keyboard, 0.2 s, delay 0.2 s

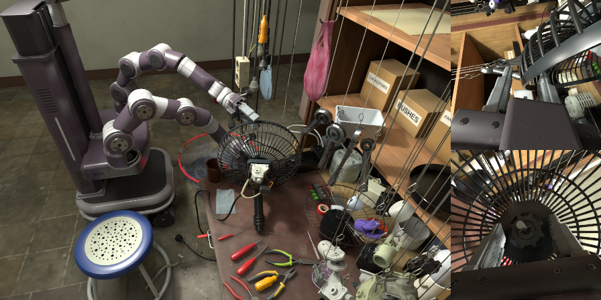R 129 750 827, 53 -21 -82, -34 -94 2, 66. L 112 588 873, 63 17 -76, 14 94 32, 40. Camera 915, 0 64 77, 100 0 0

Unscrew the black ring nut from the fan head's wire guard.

R> r1 s1 L> w1
